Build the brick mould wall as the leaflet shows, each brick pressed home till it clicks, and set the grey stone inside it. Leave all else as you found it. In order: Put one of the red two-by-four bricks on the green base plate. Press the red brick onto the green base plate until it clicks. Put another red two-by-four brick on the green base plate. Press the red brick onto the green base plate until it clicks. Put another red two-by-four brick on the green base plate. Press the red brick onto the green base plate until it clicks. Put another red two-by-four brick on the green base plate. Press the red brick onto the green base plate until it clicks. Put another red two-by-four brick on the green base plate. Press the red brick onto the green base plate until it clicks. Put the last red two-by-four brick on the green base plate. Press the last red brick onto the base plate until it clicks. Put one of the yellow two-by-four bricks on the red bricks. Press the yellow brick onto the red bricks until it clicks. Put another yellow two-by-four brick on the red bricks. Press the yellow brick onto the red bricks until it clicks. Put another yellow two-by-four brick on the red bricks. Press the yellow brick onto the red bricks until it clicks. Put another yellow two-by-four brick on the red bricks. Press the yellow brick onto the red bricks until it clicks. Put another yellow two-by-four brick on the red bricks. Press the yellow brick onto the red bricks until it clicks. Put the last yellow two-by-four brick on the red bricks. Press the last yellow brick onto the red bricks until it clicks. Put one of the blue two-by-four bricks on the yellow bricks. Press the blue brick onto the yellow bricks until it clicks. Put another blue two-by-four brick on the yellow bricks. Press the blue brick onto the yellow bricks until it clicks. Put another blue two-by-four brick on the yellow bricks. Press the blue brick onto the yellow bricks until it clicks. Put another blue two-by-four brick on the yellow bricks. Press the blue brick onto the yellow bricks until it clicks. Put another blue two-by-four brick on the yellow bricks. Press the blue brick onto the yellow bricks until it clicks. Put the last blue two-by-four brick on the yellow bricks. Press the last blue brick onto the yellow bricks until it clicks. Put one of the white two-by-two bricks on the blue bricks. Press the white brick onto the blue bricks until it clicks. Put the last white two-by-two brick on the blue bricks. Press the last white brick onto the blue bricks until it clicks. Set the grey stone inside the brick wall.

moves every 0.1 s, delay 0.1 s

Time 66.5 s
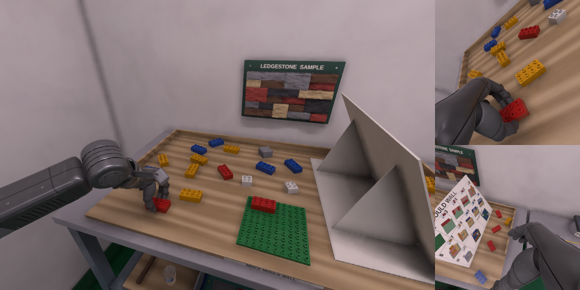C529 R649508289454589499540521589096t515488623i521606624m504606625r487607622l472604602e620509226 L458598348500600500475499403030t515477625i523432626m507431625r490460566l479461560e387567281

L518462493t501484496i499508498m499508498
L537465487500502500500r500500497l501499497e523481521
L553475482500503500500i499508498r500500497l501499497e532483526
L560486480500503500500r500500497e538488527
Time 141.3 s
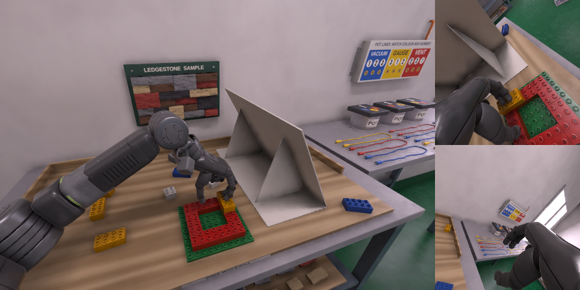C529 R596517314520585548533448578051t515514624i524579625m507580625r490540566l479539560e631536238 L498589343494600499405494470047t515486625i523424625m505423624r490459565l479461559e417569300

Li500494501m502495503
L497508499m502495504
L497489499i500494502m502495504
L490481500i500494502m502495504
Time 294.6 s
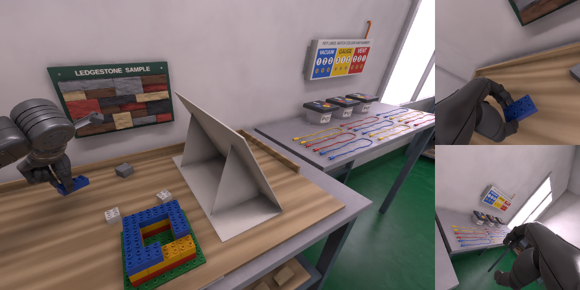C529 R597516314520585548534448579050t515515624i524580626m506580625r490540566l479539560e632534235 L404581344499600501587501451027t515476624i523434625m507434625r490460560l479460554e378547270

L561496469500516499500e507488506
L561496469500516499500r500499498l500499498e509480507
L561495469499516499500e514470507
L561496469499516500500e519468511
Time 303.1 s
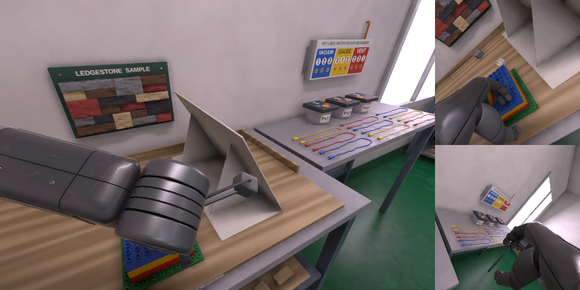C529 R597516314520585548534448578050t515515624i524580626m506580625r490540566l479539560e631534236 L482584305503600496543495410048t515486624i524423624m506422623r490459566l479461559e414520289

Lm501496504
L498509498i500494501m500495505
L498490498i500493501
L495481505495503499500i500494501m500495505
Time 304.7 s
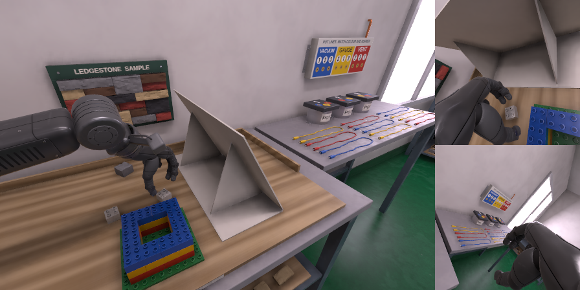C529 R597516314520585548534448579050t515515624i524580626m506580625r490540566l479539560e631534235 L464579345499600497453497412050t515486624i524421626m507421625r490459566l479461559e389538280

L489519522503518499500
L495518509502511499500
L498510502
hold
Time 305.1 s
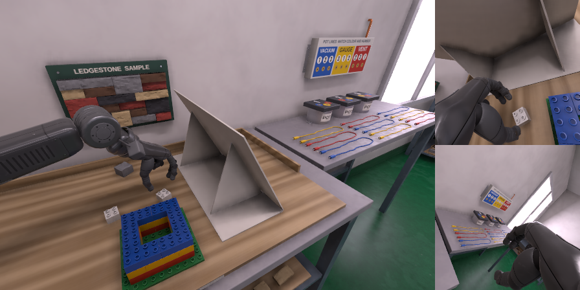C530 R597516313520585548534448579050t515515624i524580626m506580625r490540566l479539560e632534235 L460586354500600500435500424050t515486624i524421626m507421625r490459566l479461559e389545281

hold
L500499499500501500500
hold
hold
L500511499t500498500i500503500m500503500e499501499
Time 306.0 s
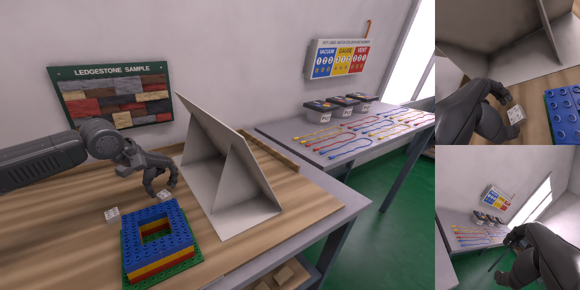C529 R597516314520585548534448579050t515515624i524580626m506580625r490540566l479539560e632534235 L460594354500600500435500424042t515482624i524425626m507425625r490459566l479461559e388548282

L500506499t500496500i500506500m500505500
L500501499t500496500i500506500m500505500
Lt500496500i500506500m500505500
Lt500496500i500507500m500505500
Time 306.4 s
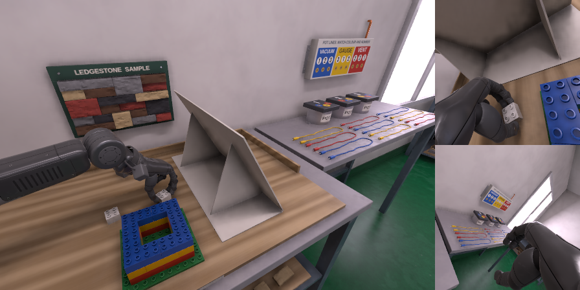C529 R597516314520585548534448579050t515515624i524580626m506580625r490540566l479539560e632534235 L460598354500600500435500424031t515478624i524433626m506431625r490459566l479461559e388550282

L499497499t500501500i500501499m500502500
L499484499t501493499i499504499m500502499r500500499
L499469498t501486497i499506498m500504498r500500497l500499498
L498455491500504500500t502481495i498508497m499506497l501500497e499484496
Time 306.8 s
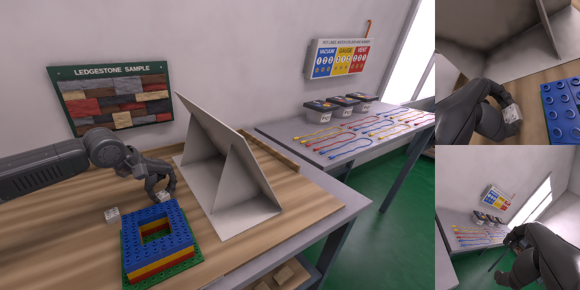C529 R597516314520585548534448579050t515515624i524580626m506580625r490540566l479539560e632534235 L460596354500600500435500424029t515479625i524435626m507434626r490459566l479461559e388550281

L495451480500510500500t502483496i499509497r500500497l501499497e494482490
L489461465500515500500t502483496i498510497m499508497r500500497l501499498
L485475453500518500500l500500498
L482488446499520500500r500500497l500500498
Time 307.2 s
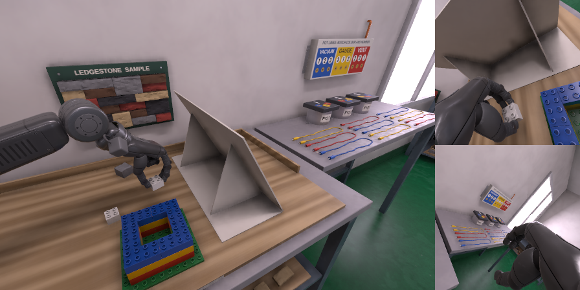C529 R597516314520585548534448579050t515515624i524580626m506580625r490540566l479539560e631534235 L458579347500600501426500432027t515476624i524435625m506434625r490459562l479460556e385544277

L482494446499519500500
L486501455499515500500t501483496r500500497l500499498
L490505468500510500500
L495506484499505500500m500507498r499499497l500499498
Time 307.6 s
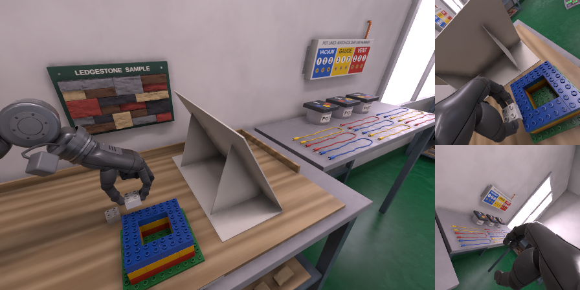C529 R597516314520585548534448579050t515515624i524580626m506580625r490540566l479539560e632534235 L452576327500600501412500452027t515476624i523435625m506434625r491459559l479460554e376547266

hold
L500500499
hold
Lr500498499l500499499
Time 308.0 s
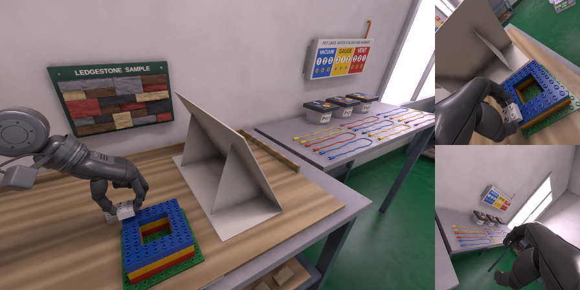C529 R597516314520585548534448579050t515515624i524580626m506580625r490540566l479539560e632534235 L451578323500600500410500456027t514476624i523435625m506434625r490459557l478459552e374549263

L501501499500499500500
L501504499501497500500
L501507499502497500500e497499495
L500507499
L500505499
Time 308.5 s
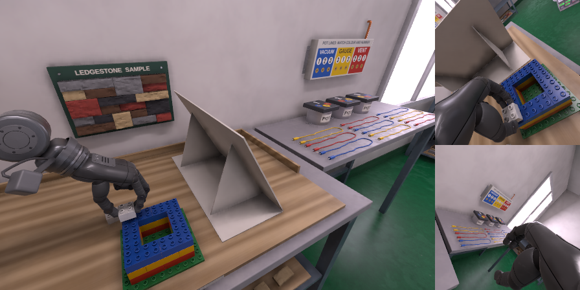C529 R597516314520585548534448579050t515515624i524580626m506580625r490540566l479539560e632534235 L451579323500600501411500454027t514476624i523435625m506434625r490457556l478458551e373549263

L500505499
hold
hold
hold
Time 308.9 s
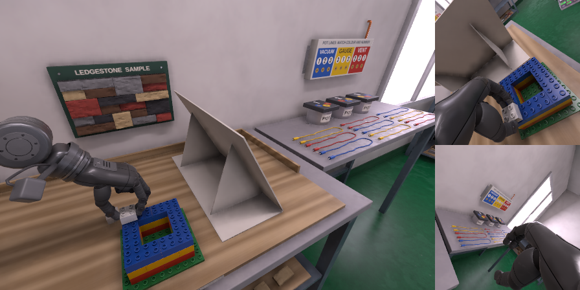C529 R597516314520585548534448579050t515515624i524580626m506580625r490540566l479539560e632534235 L451581323500600502411501454026t514476624i523435625m506434625r490457556l478458551e373549262

Lt501492499i500505499m500504499
Lt501500500i500501500m500501500
L499500499t500501500i500499500m500499500
L499498499t500501500i500498500m500498500
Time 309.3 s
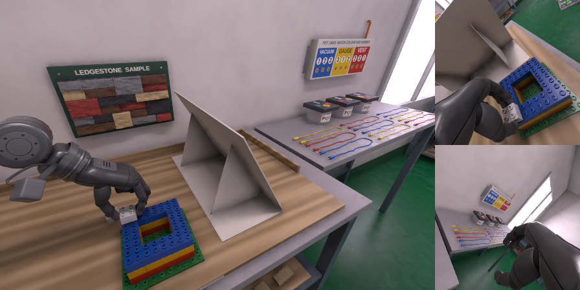C529 R597516314520585548534448579050t515515624i524580626m506580625r490540566l479539560e632534235 L451581323500600502411501454029t514478625i524434626m506434626r490457556l478458551e373549262

L500492499t500501500i500497500m500497500
L500485499t500502500i500497500m500497500
L498481498498501503500t500508500i500490500m500491500r500502504l501502502
L494483497495503506500i500489500m500490500r500501503l500501502
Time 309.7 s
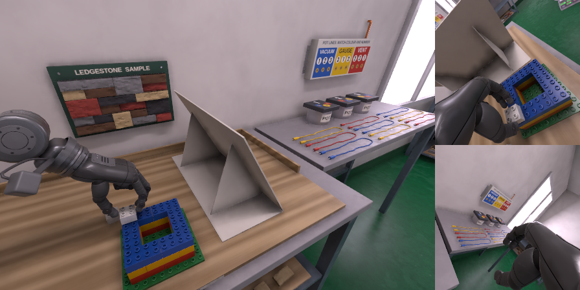C529 R597516314520585548534448579050t515515624i524580626m506580625r490540566l479539560e632534235 L451578323499600501411500454034t514479624i524431626m506430626r490457556l478458551e373548262

L484490493495503507500r500502507l500501504
L476498488497502505500t501502500l500501503
L480509490499501503500t501500500r500500504l501502504
L490517494r500500502l501502503
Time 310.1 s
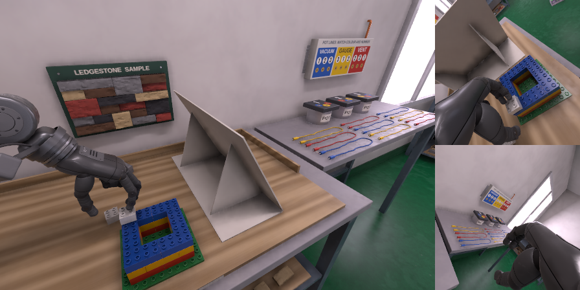C529 R597516314520586548534448579050t515515624i524580626m506580625r490540566l479539560e631534235 L444575320492600496410491457050t515486624i524421626m506421626r490459563l478460555e373547262

L498523499r500500502l501501504
L500524499l500500502
L498524499r500500502
Lm501497502l500500501
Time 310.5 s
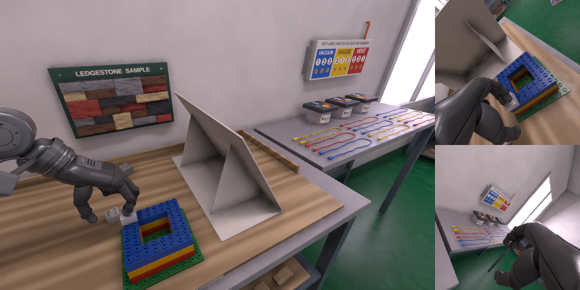C529 R597516314520585548534448578050t515515624i524580626m506580625r490540566l479539560e631535236 L443579321494600499410494457047t515486624i523424625m506424624r490459565l479461559e371549261

Li501495501m501496502
Li501494501m501495503
Li501493501m501494503
L497510499i501492502e503495505
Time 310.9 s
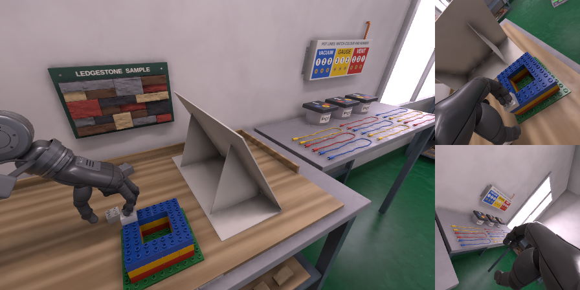C529 R597516314520585548534448578050t515515624i524580626m506580625r490540566l479539560e631534237 L443579321495600500410496457047t515486624i523424624m506424623r490459566l479461560e371550260

L497491499m501493504e505489507
L496477503i501493502
L494471509i500496500
L486479519499499501500i500502499m500503499
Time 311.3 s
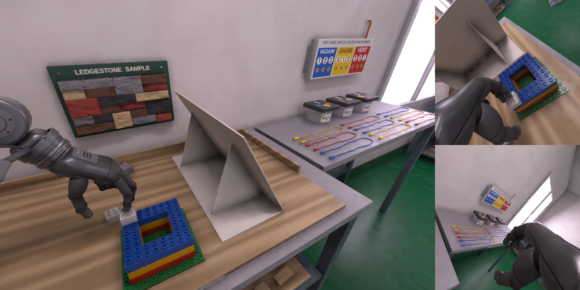C529 R597516314520586548534448579050t515515624i524580626m506580625r490540566l479539560e632534235 L442574320492600496410491457054t515486624i524416626m507417627r490459566l479461560e372547260

L476495532500497499500i499504499
L472514538501494497500m500503498
L476531532503489495500i500502500
L484539520504488495500
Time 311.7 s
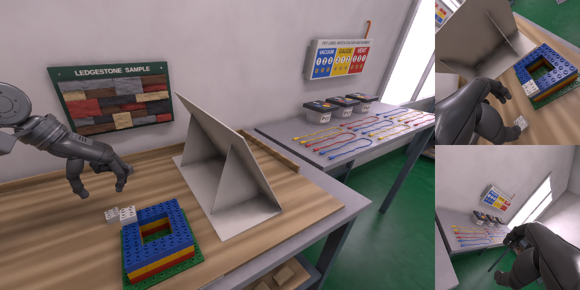C529 R597516314520585548534448579050t515515624i524580626m506580625r490540566l479539560e632534235 L434574333495600496412493452051t515486624i524420625m507420625r490459566l479461560e374547264

L492535507504490496500i500501500e491511486
L498523500503494498500
L500510499
hold
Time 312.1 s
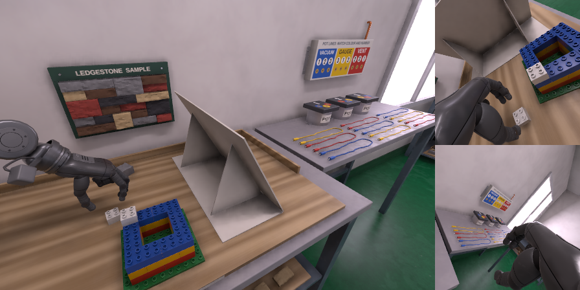C529 R597516314520585548534448579050t515515624i524580626m506580625r490540566l479539560e632534235 L431587337500600500419500442050t515486624i524421625m507420625r490459566l479461560e372552260

hold
L500499499
L500501499t500497500i500503500m500503500
L500511499500501499500t500495500i500505500m500505500
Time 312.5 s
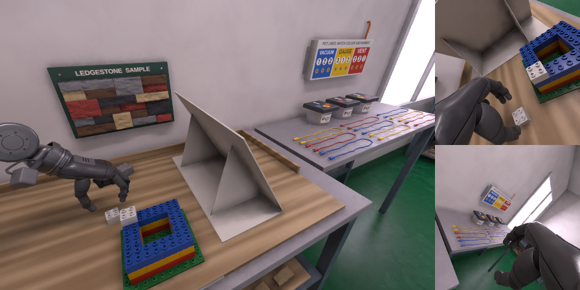C529 R597517314520585548534448579050t515515624i524580626m506580625r490540566l479539560e632534235 L431587337500600500419500442050t515486624i524421625m507420625r490459566l479461560e371552260

L499522500i500505500
L499526500t500496500i500505500m500505500
L499522500t500496500i500505500m500505500
L500514499t500496500i500505500m500505500
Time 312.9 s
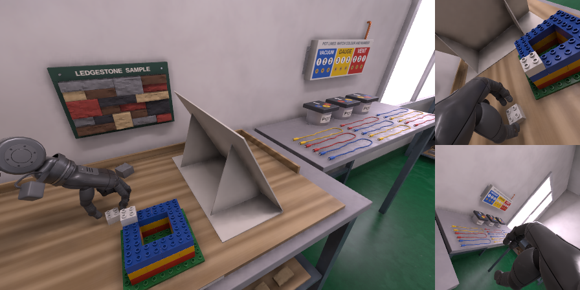C529 R597517314520585548534448579050t515515624i524580626m506580625r490540566l479539560e632534235 L431596337500600500418500442039t515480625i524427626m507426625r490459566l479461560e371555259

L500506499t500496500i500506500m500505500
Lt500496500i500506500m500505500
L500500499t500495500i500506500m500505500
Lt499500500i500501500m500505500
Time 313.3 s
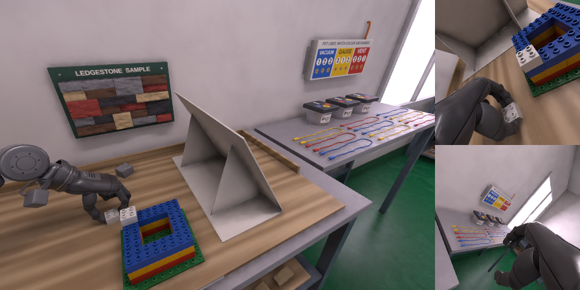C529 R597517314520585548534448579050t515515624i524580626m506580625r490540566l479539560e632534235 L431598337500600500418500442030t515477625i524433626m507432625r490459566l479461560e371556259

L500497499t500494499i499503499m499502499r500500499
L500484499t501487497i499506498m499504498r500500497l501499498
L500468499t502481495i499508497m499505497
L501450499500501500500i499508498m500506498r500500497l501500497
L503440498500502500500i499509498m500507498r500500497l500500497e506481509
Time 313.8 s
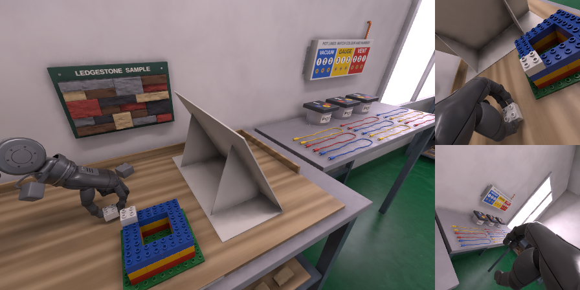C529 R597517314520585548534448579050t515515624i524580626m506580625r490540566l479539560e632534235 L431593337500600500418500442027t515476624i524434625m506433625r490459564l479461558e371555259

L514438493500503500500t501484496i499510498r500500497e508477510
L527445486500503500500m500508497r500500497l500500498
L542460478500504500500r500500497l501499498
L552475473500504500500
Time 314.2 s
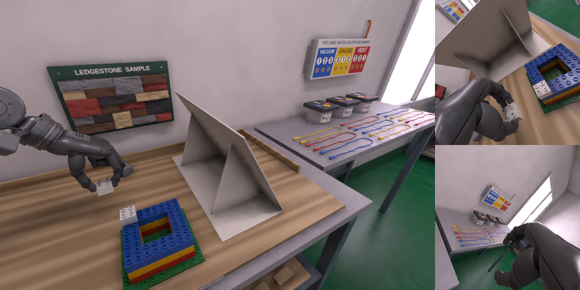C529 R597516314520585548534448579050t515515624i524580626m506580625r490540566l479539560e632534235 L436569335501600500416501445027t515475624i524434626m506433625r490459561l479461555e374546263

L556486471500505500500r500499497l500499498e512486513
L558490471500505500500e515484516
L559492470500505500500e518483518
L558496470500505500500r499499498l500499499e520485520
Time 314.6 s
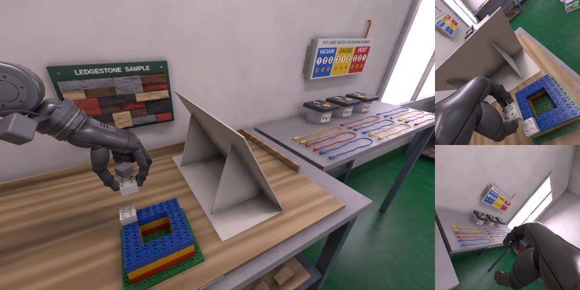C529 R597516314520586548534448579050t515515624i524580626m506580625r490540566l479539560e632534235 L458562324500600500413500450026t515475624i524434626m507433625r490459558l479459553e379540268

L553510472500504499500e518490518
L544524477500503499500
L527532485500503499500
L511531493
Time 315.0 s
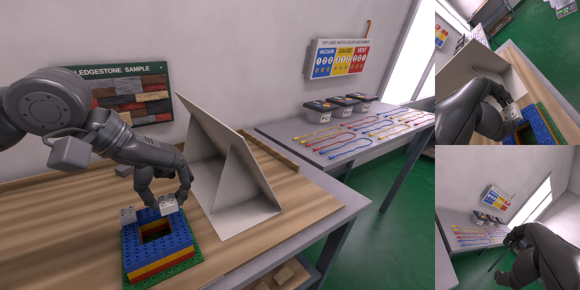C529 R597516314520585548534448579050t515515624i524580626m506580625r490540566l479539560e631534235 L479566313500600500410500455026t515475624i524434626m507433625r490458556l478458551e386536276

L501520498
L499507500500500500500
hold
hold
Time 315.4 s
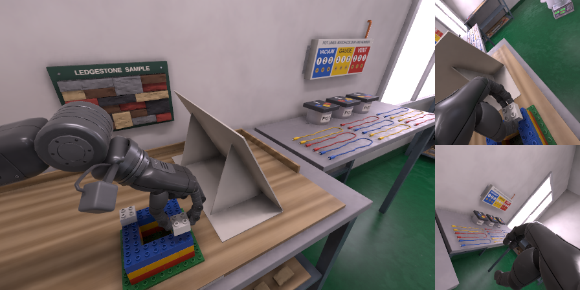C529 R597516314520586548534448579050t515515624i524580626m506580625r490540566l479539560e632534235 L482574311500600500410500457026t515475624i524434626m507433625r490458556l478458551e387539278

hold
L499508500499499498500
L499517501499497497500
L499517500
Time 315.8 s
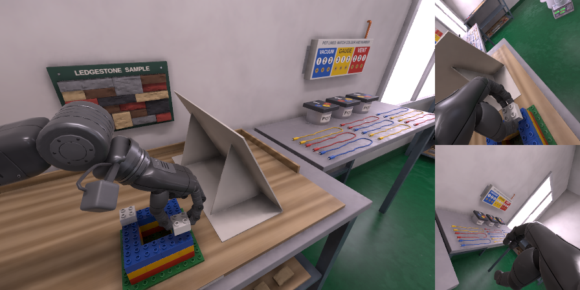C529 R597516314520585548534448579050t515515624i524580626m506580625r490540566l479539560e631534235 L482574312500600500410500457026t515475624i524434626m507433625r490458556l478458551e387540278

L499510499
L500505499
L500504499
hold
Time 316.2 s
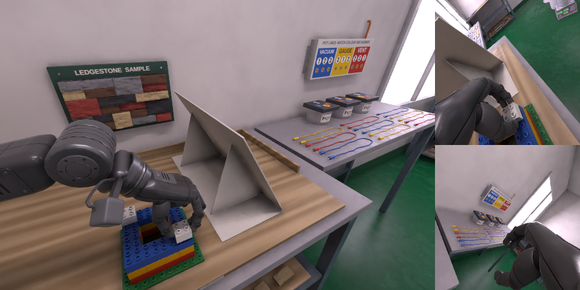C529 R597516314520585548534448579050t515515624i524580626m506580625r490540566l479539560e632534235 L482581312503600499411502455026t515475624i524434626m507433625r490458556l478458551e386542278

hold
hold
L499499499t501492499i499505499m500504499
Lt500501500i500501500m500501500
L499498499i500499500m500499500
